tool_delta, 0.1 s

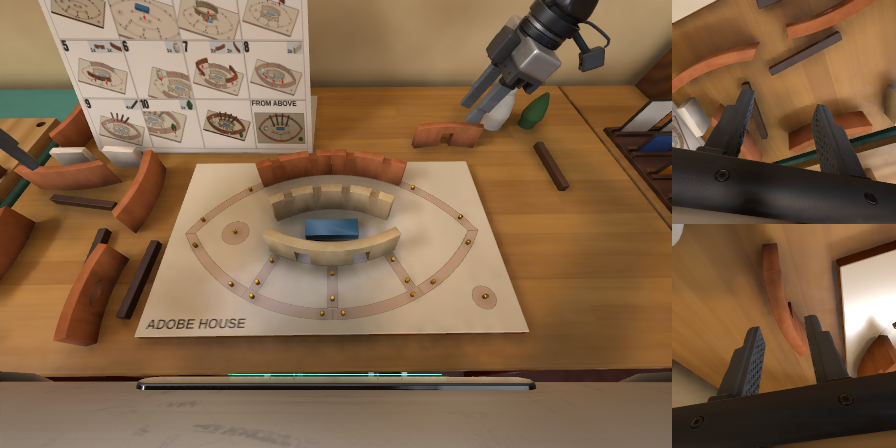R 240 291 424, -35 94 3, -7 0 -100, 36. L -360 209 192, 0 100 0, -57 0 -82, 50. Base. Head 0 58. Camera 374, 0 85 53, 100 0 0

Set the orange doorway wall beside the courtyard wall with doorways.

R501499503500501500500 L500500500 B500500500
